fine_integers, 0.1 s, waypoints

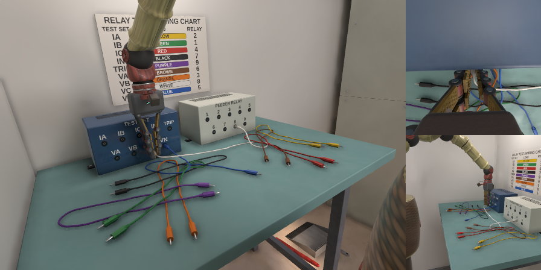R 747 81 54, -1 0 -100, -9 -100 0, 10. Base. Camera 138 338 309, 76 -56 -32, -61 -79 -7
74709,8125,5386,31347,-1445,-82,1048,0,0,0

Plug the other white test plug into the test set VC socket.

74660,8098,5384,31346,-1307,-79,0,24,-7,1
